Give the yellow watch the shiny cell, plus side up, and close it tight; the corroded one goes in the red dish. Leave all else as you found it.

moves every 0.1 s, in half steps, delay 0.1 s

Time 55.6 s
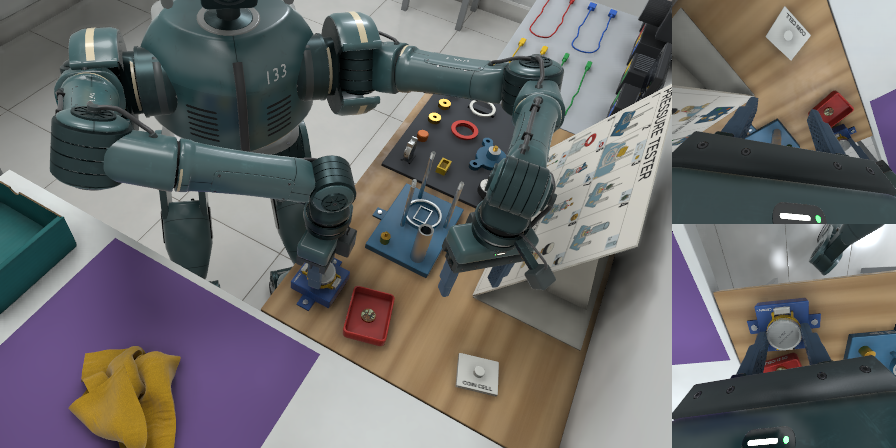C551 R511693378500600500547500589046e437620371 L563672360500600500403500476070e589632429

R500500500500616502500
R500500500500616502500
R500500500500616502500
R500500500500616500500e512466528
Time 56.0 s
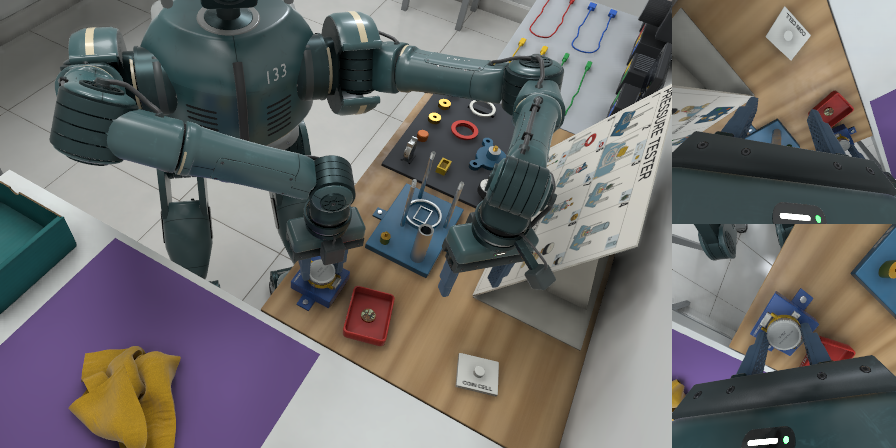C551 R511693378500600500598500522046e439614375 L563672360500600500403500476070e589632429

R500500498500616500500
R500500500500616502500
R500498500500616502500
R500498500500616502500
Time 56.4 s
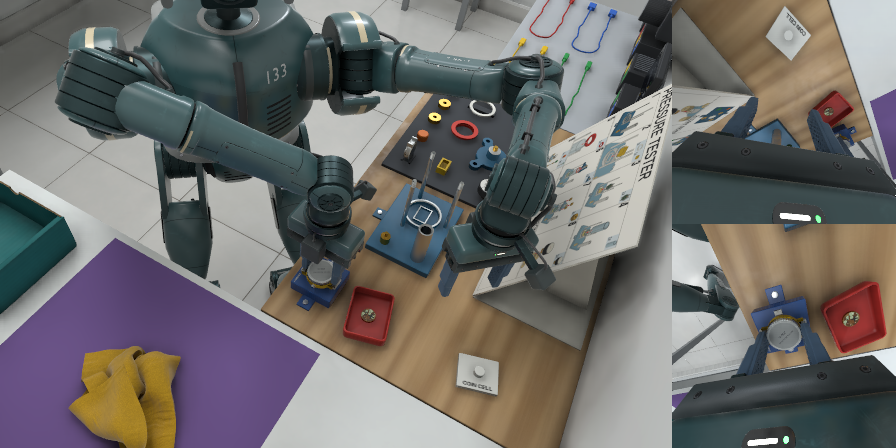C551 R511693378500600500580500440046e442607381 L563672360500600500403500476070e589632429

R500498500500608500510
R500500500500568500508
R500500500500524500500
hold
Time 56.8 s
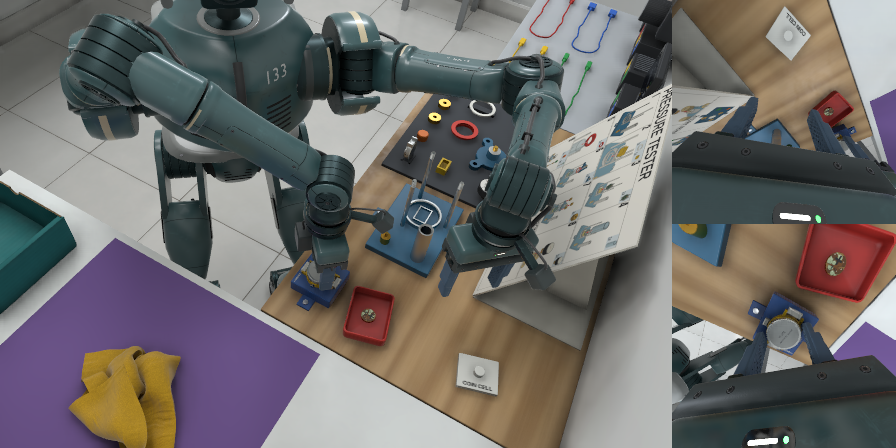C551 R511693378500600500520500402054e445602387 L563672360500600500403500476070e589632429

hold
hold
R500500500500452500500
R500500500500404500500
